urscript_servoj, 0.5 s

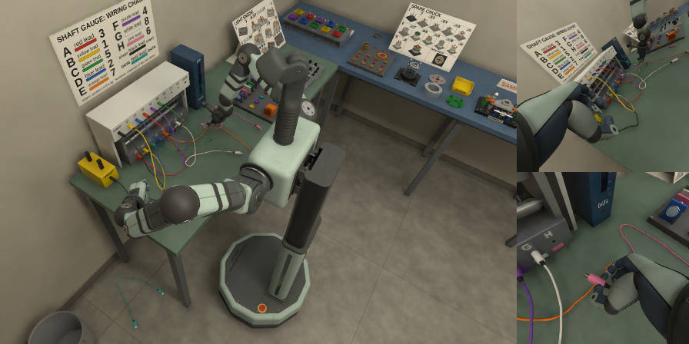R joints 120 13 9 111 17 23 83, 530 -234 912, 45 49 -75, 25 -87 -42, 3, tips 14 27 90, 15 48 91, 5 38 53, -9 36 47. L joints 170 44 -38 118 -38 -36 -70, 394 302 1102, 5 -41 -91, -67 66 -34, 14, tips 14 -21 90, 14 -58 91, 6 -37 62, -8 -34 55. Torso joints 808. Base. Camera -178 748 2106, 23 -57 -79, -88 -47 8
servoj([2.0912, 0.2335, 0.1561, 1.9378, 0.3042, 0.3990, 1.4524]) # right
rq_move(245) # right
set_thumb([0.014, 0.027, 0.090]) # right
set_index([0.015, 0.048, 0.091]) # right
set_middle([0.005, 0.038, 0.053]) # right
set_ring([-0.009, 0.036, 0.047]) # right
servoj([2.9591, 0.7767, -0.6588, 2.0672, -0.6550, -0.6262, -1.2229]) # left
rq_move(212) # left
set_thumb([0.014, -0.021, 0.090]) # left
set_index([0.014, -0.058, 0.091]) # left
set_middle([0.006, -0.037, 0.062]) # left
set_ring([-0.008, -0.034, 0.055]) # left
set_torso([0.808])
set_base([0.000, 0.000, 0.0000])

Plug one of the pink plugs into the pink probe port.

servoj([1.9554, 0.1406, 0.2825, 1.6620, 0.5199, 0.2085, 1.8080]) # right
rq_move(255) # right
set_thumb([0.015, 0.033, 0.088]) # right
set_index([0.016, 0.042, 0.088]) # right
set_middle([0.005, 0.037, 0.053]) # right
rq_move(213) # left
set_middle([0.006, -0.036, 0.062]) # left
set_ring([-0.009, -0.034, 0.056]) # left
set_base([0.000, 0.000, 0.0003])
